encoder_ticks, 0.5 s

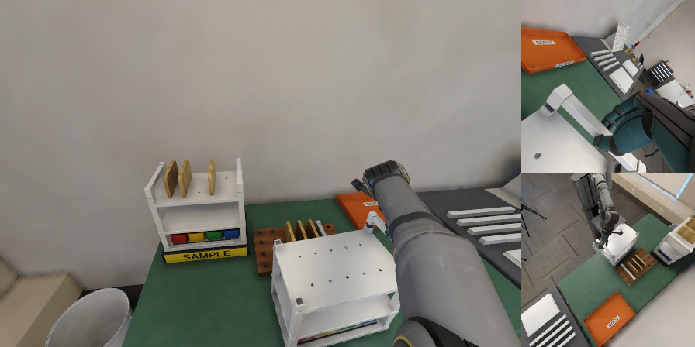R joints 16 -9 -8 106 -36 66 71, 363 -231 1030, 1 1 -100, 10 -100 -1, 11, tips 12 27 104, 17 50 106, 3 51 105. Torso joints 443. Base. Camera 29 148 1439, 85 -10 -52, -12 -99 0
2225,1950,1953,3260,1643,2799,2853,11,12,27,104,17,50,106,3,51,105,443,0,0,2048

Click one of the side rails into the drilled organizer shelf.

2226,1950,1953,3288,1636,2775,2871,0,15,46,97,16,35,100,4,45,102,443,0,0,2048
